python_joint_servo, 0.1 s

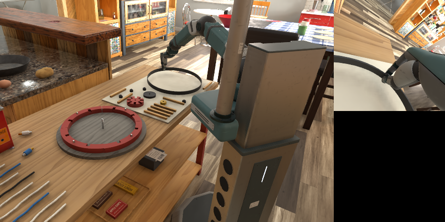R joints -2 64 59 15 0, 827 48 50, 8 0 -100, 100 4 8, 0, tips 15 40 124, 17 51 125, 6 45 63. Torso joints 635. Base. Camera -662 643 617, 80 -34 -49, -37 -93 5
arm.servo_j([-0.043, 1.122, 1.029, 0.269, -0.002])
arm.gripper.move(0.000)
arm.move_thumb(0.015, 0.040, 0.124)
arm.move_index(0.017, 0.051, 0.125)
arm.move_middle(0.006, 0.045, 0.063)
torso.move(0.635)
base.move(0.000, 0.000, 0.000)

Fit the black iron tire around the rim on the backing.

arm.servo_j([-0.044, 0.976, 1.231, 0.089, -0.001])
arm.move_thumb(0.022, 0.078, 0.100)
arm.move_index(0.026, 0.012, 0.098)
arm.move_middle(0.006, 0.045, 0.062)
